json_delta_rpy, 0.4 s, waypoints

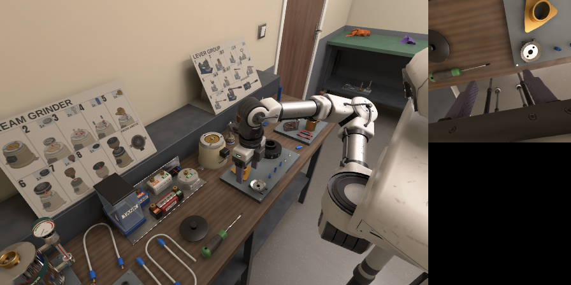R 541 -40 155, 0 0 -100, 0 -100 0, 76. Base. Camera 262 440 697, 52 -60 -61, -76 -64 -2

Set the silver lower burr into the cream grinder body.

{"arm": {"position": {"x": -3.3, "y": -87.2, "z": -112.4}, "rotation": {"roll": 0.1, "pitch": 0.0, "yaw": 0.0}}, "base": {"forward": -0.3, "left": 0.0, "turn_left": 0.0}}
